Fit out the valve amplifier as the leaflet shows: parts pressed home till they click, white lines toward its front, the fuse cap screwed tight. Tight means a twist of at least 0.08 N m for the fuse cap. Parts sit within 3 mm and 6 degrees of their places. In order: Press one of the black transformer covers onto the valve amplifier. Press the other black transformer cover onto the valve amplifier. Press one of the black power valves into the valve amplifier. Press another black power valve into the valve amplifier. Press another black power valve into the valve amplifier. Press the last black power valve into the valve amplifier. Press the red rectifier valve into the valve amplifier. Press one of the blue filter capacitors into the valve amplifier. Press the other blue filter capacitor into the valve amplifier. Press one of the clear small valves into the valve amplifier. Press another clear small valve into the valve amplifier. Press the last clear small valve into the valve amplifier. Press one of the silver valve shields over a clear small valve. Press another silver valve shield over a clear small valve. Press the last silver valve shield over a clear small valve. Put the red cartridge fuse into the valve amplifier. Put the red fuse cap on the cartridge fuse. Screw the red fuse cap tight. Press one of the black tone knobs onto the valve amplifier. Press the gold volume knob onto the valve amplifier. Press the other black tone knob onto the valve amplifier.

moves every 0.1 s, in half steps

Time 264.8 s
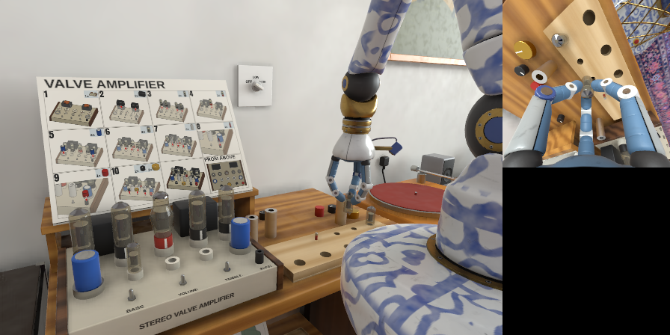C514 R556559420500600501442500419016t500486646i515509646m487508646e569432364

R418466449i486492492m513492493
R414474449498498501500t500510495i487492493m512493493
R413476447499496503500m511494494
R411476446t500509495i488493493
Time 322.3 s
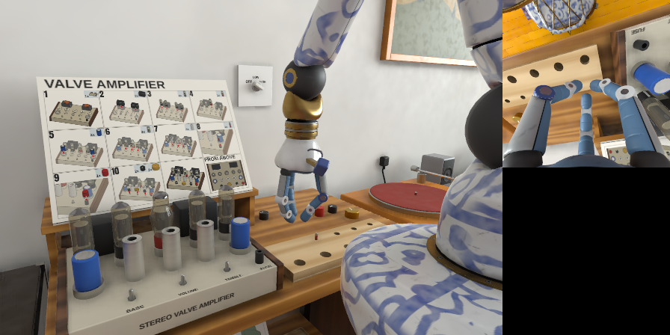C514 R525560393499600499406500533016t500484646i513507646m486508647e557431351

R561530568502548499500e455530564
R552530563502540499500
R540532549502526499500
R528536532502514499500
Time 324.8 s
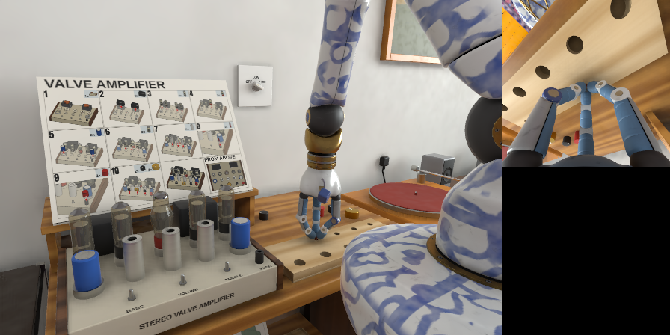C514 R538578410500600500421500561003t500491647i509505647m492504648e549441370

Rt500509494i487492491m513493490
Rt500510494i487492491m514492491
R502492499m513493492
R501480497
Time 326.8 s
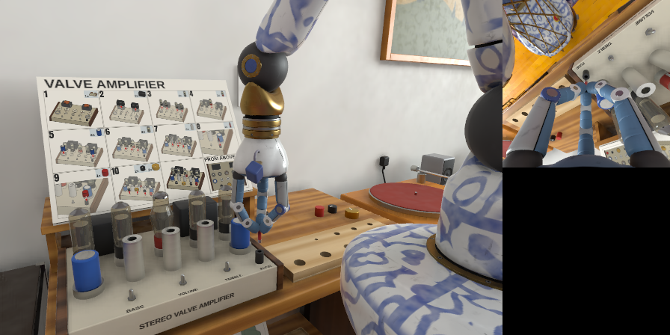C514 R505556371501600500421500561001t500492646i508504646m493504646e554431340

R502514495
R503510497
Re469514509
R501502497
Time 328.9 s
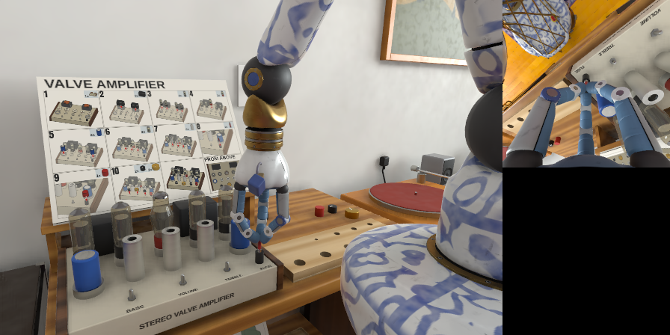C514 R505560371499600500421499561001t500492646i508504645m493504646e551432340

R501508497500502500500
hold
R500506496500500500500
hold
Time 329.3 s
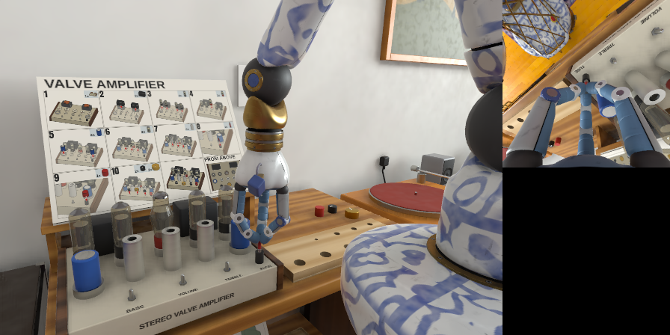C514 R505561372498600500421499562001t500492645i508503645m492504646e550432340

Ri488494493
R502504495
R502496495
R502488495
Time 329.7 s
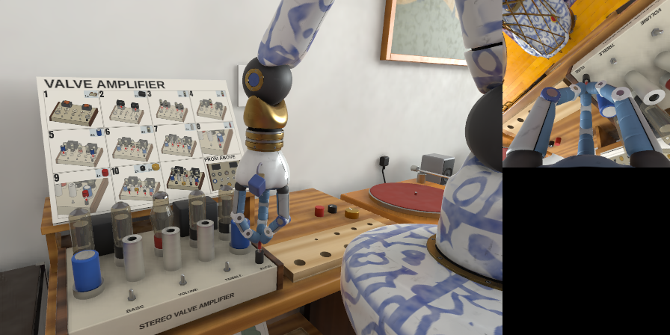C514 R505560371498600500421499562001t500492645i508504645m492504646e551432340

R500490496
R500494496
R501496497
Ri488493493m514493492
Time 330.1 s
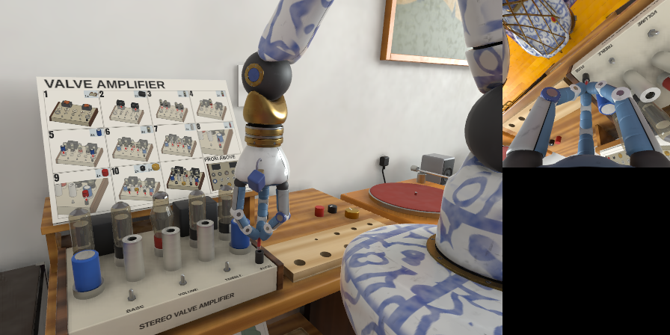C514 R505559371498600500421499562001t500492645i508504645m492504646e552431340

hold
hold
R503502497506500498500
R504506498509500496500
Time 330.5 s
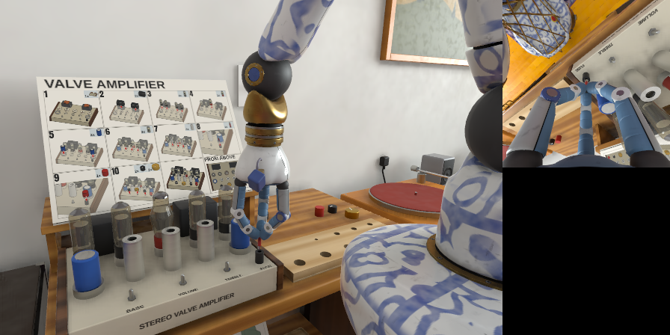C514 R505559371499600501421498562001t500492645i508504645m492504646e552431340

R501506497
R501506497
R503506497
R503506497
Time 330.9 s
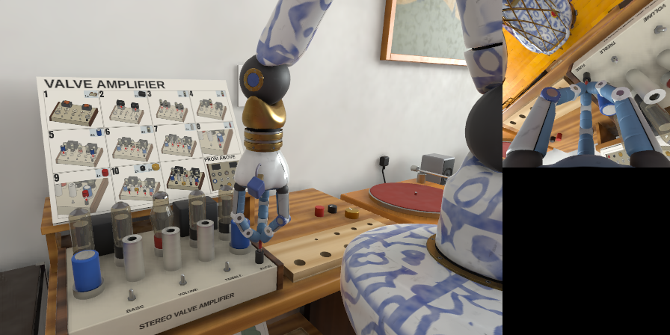C514 R505560372500600504421498562001t500492645i508504645m492504646e550432339

R501504497
R501504497
R501506497
R503506497
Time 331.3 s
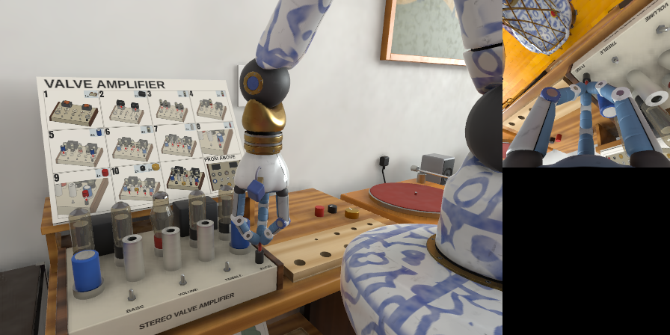C514 R505562372500600504421498562001t500492645i508504645m492504646e549433339

R503504497
hold
hold
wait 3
R501500497
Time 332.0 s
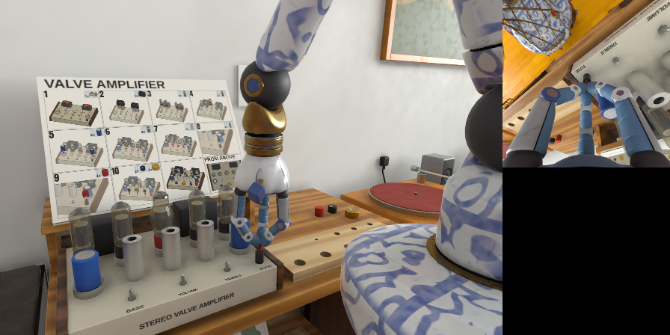C514 R506562372500600504421498562001t500492645i508504645m492504646e549433339

hold
Ri487494493m514493491
hold
hold
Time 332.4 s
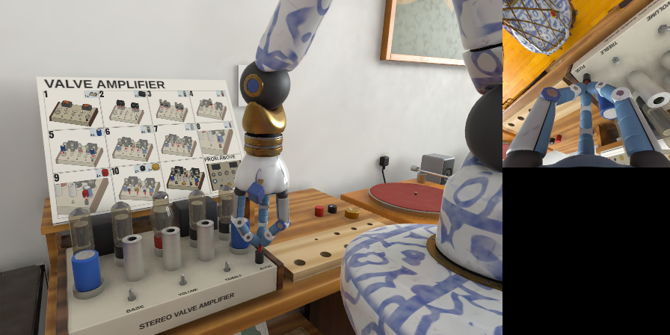C514 R506562372500600504421498562001t500492645i508505645m492504646e549433339

R501502497
R501506497
R501510497
R503510497
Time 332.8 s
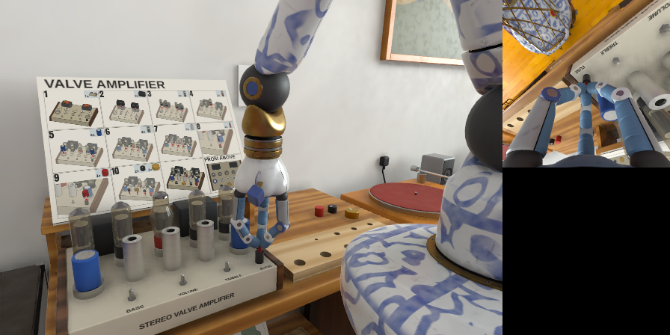C514 R505563372500600504421498562001t500492645i508505646m492504646e547433339

R503508497
R501506497
R501504497
hold
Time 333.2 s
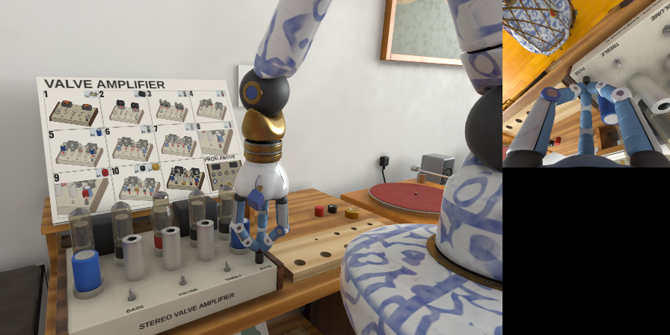C514 R505565372500600504421498562001t500492645i508505646m493504646e546434340

hold
Rt500506497i491495495m511495494
Rt500502499i497498498m504498498
Rt500499500i501500500m499500500
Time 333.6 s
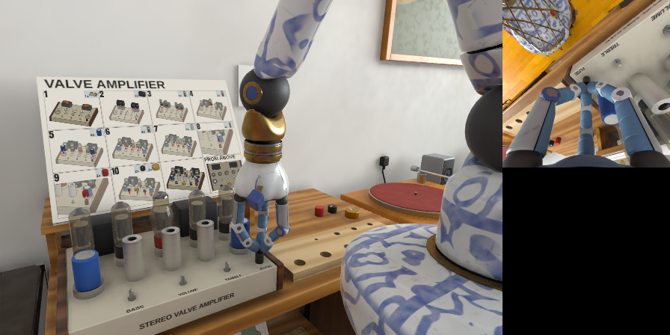C514 R505565372500600504421498562002t500491646i509505646m493504646e546434340

Rt500499500i501501500m499501500
Rt500498500i501501500m498501500
Ri501501500m498501500
Rt500497500i503502500m497502500
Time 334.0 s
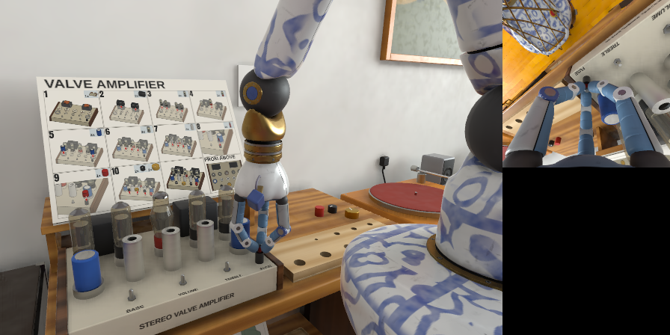C514 R505565372500600504421498562007t500489646i511506646m491505646e546434340

hold
Ri502501500m497502500
Rt500498500
hold
Rt500498500
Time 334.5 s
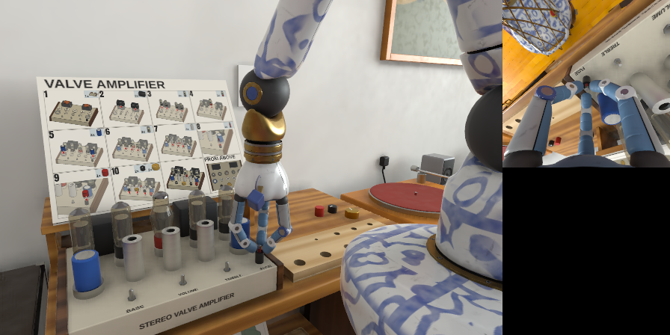C514 R505565372500600504421498562013t500486646i513507646m488507646e546434340

hold
hold
R503486497
R503470497t500497500i503502500m497502500
R506458500t500491500i508505500m492505500
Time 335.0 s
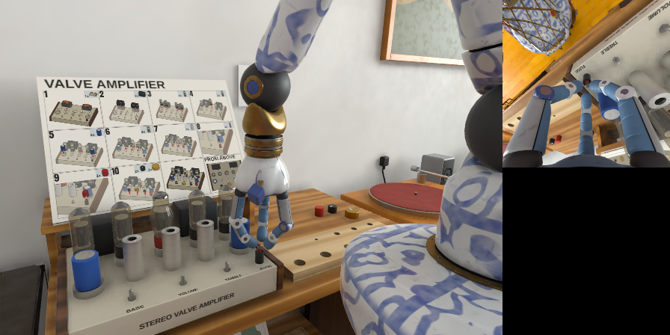C514 R506562372500600504421498562015t500484646i513508646m487508646e549432339

R511456506t500491500i508505500m492505500
R525470524
R544490543
R559506560499498498500
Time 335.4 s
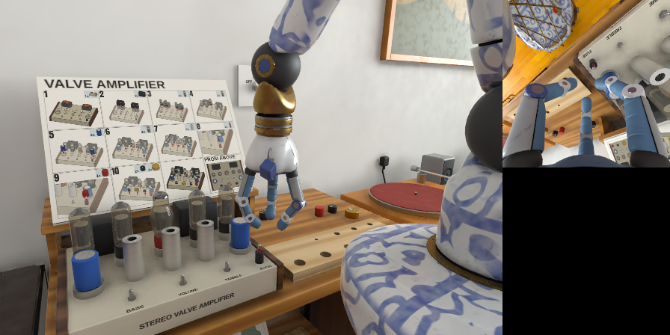C514 R511555378500600504421497561033t500475646i521512646m479512646e557430341

R570516570499496498500m499500500
R571518577502496499500
R570518579502496499500
R563518584499494498500
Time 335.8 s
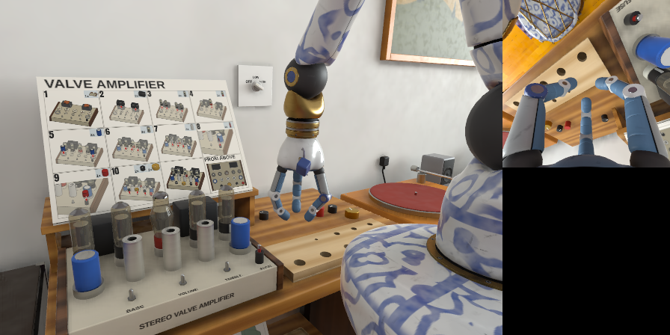C514 R525559395499600503419498559034t500475646i521512646m478512647e558431349

R558518588499494498500e455532575
R553518591
R547516593502496499500
R542516597502494499500
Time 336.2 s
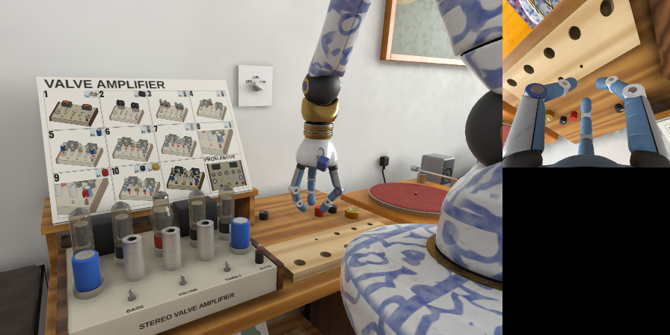C514 R537563416500600501417499556034t500475646i521512646m478512647e554435362

R539516599500494500500
R536516598500496500500
R534516598502496499500
R531516595502496499500
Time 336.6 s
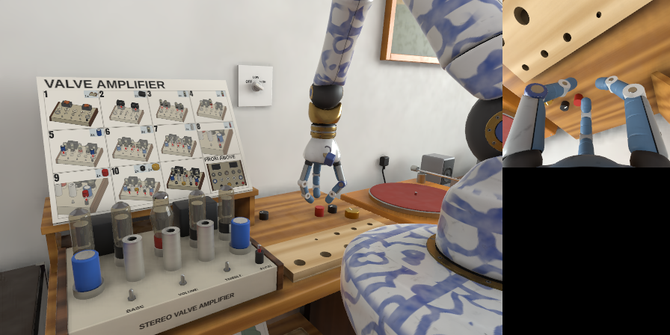C514 R544566438500600500415500553034t500475646i521512646m478512647e553443378

R528516588500496500500
R525524570
R518530549
R508528525
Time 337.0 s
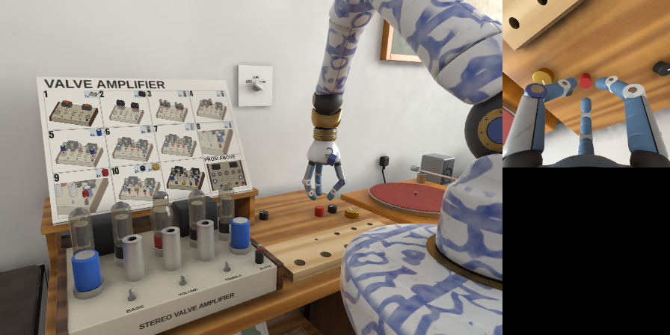C514 R549571453500600499414500551034t500475646i521512646m478512647e554452390

R503522507
R502514499
hold
R500502496
